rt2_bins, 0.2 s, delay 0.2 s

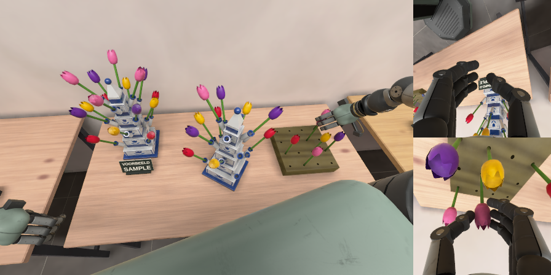R 436 -688 207, 41 5 -91, -10 99 1, 25, tips 0 -22 145, 23 17 146, 0 21 147, -23 17 147. L 349 363 275, 10 -25 -96, 71 70 -10, 14, tips 0 16 145, 23 -15 146, 0 -15 147, -23 -15 147. Base. Head -19 55. Camera 121 -25 832, 54 -18 -82, -32 -95 0

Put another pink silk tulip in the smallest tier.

0 136 148 156 134 132 131 235 128 128 128 128 127 128 128 127 128 128 127 128 128 128 128 128 128 128 227 128 128 128 128 128 128 128 128 128 128 128 128 128 128 128 128 128
